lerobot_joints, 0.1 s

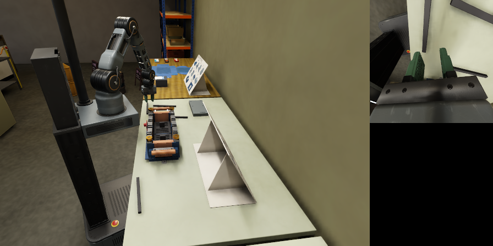R joints -35 34 124 5 24 -58, 353 213 95, -4 2 -100, 100 -4 -4, 34. Torso joints 579. Base. Camera -77 -1053 682, 43 74 -51, 87 -49 2
{"j1.pos": -34.9, "j2.pos": 34.3, "j3.pos": 123.5, "j4.pos": 5.1, "j5.pos": 23.6, "j6.pos": -57.8, "grip.pos": 36, "t1.pos": 578.8, "forward.pos": 0.0, "left.pos": 0.0, "turn_left.pos": 0.0}

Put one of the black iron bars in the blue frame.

{"j1.pos": -38.4, "j2.pos": 37.7, "j3.pos": 120.4, "j4.pos": 3.3, "j5.pos": 22.7, "j6.pos": -43.6, "grip.pos": 36, "t1.pos": 578.8, "forward.pos": 0.1, "left.pos": 0.0, "turn_left.pos": 0.0}
